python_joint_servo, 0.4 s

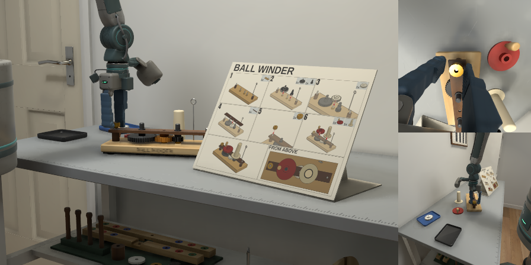R joints 20 50 115 0 15 68, 476 -159 80, -1 0 -100, 100 4 -1, 40. Torso joints 327. Base. Camera -915 -1293 367, 84 52 -18, 52 -85 -1
arm.servo_j([0.344, 0.878, 2.004, 0.007, 0.264, 1.185])
arm.gripper.move(0.040)
torso.move(0.327)
base.move(0.000, 0.000, 0.000)

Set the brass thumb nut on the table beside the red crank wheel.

arm.servo_j([0.370, 0.873, 2.015, 0.008, 0.252, 1.959])
